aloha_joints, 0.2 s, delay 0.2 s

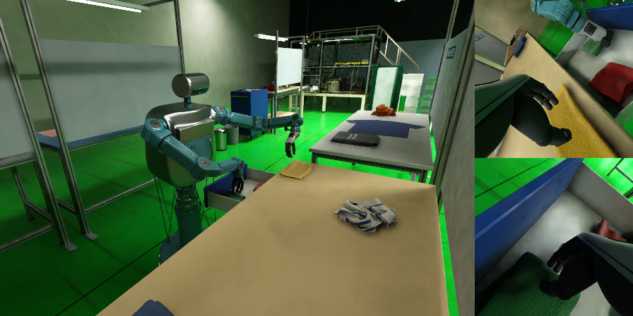R joints 60 -13 -98 72 59 -66 1, 274 156 684, -13 -36 -92, -3 93 -36, 27, tips 15 26 124, 21 68 125, 4 68 125. L joints 59 59 -31 68 100 -93 -91, 520 435 902, 17 0 -99, -3 100 0, 49, tips 15 -14 124, 21 -79 125, 4 -79 125. Torso joints 249. Base. Camera 1155 -978 1435, -57 75 -34, 81 59 -3
[1.030, 1.028, -0.540, 1.180, 1.750, -1.627, -1.595, 0.51, 0.015, -0.014, 0.124, 0.021, -0.079, 0.125, 0.004, -0.079, 0.125, 1.048, -0.229, -1.703, 1.265, 1.030, -1.145, 0.021, 0.28, 0.015, 0.026, 0.124, 0.021, 0.068, 0.125, 0.004, 0.068, 0.125, 0.249, 0.000, 0.000, 0.000]

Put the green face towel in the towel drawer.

[1.029, 1.029, -0.540, 1.181, 1.751, -1.627, -1.595, 0.51, 0.015, -0.014, 0.124, 0.021, -0.079, 0.125, 0.004, -0.079, 0.125, 1.034, -0.236, -1.658, 1.271, 1.007, -1.188, 0.011, 0.27, 0.015, 0.026, 0.124, 0.021, 0.067, 0.125, 0.004, 0.067, 0.125, 0.249, 0.000, 0.000, 0.000]
